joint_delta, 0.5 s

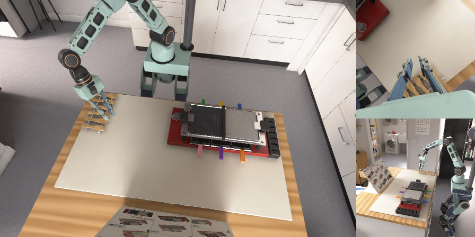R joints 29 29 -2 91 26 65 -104, 529 -164 125, 16 35 -92, 89 -46 -2, 23. Torso joints 354. Base. Camera 1040 194 892, -57 -4 -82, -13 99 4

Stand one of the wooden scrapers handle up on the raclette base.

R609742530162442702266500 B500500500
